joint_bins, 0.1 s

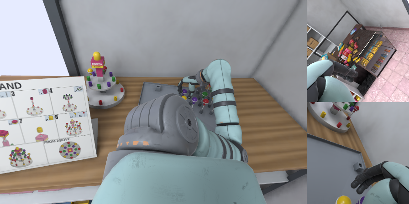R joints -41 14 95 109 106 -108 6, -93 -630 117, 0 0 -100, 71 -71 0, 34, tips 12 16 104, 20 62 106, 6 63 105. L joints 106 93 -55 112 135 -113 84, 414 292 456, 1 0 -100, -100 0 -1, 81, tips 13 10 103, 18 -89 104, 3 -90 105. Torso joints 281. Base. Head -85 44. Camera 42 -82 564, 1 -72 -69, -99 -9 8

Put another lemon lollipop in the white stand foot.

130 126 128 127 126 129 125 108 128 128 128 128 128 128 128 128 128 128 128 128 128 128 128 128 255 128 128 128 128 128 128 128 128 128 128 128 128 128 128 128
